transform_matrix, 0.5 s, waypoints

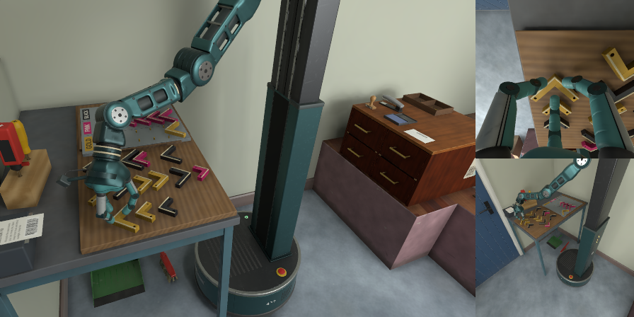R 570 290 917, 0 0 -100, -51 -86 0, 30, tips 0 -23 152, 20 12 153, -21 12 152. Base. Camera 559 945 1487, -37 -75 -55, -91 40 6
matrix: 0.863 -0.506 0.000 0.570 -0.506 -0.863 -0.003 0.290 0.002 0.003 -1.000 0.917; gripper: 0.030; thumb: 0.000 -0.023 0.152; index: 0.020 0.012 0.153; middle: -0.021 0.012 0.152
base: 0.000 0.000 0.000

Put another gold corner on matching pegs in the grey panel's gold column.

matrix: 0.867 -0.498 0.000 0.570 -0.498 -0.867 -0.004 0.289 0.002 0.003 -1.000 0.896; gripper: 0.017; thumb: 0.000 -0.017 0.152; index: 0.013 0.007 0.153; middle: -0.015 0.008 0.153
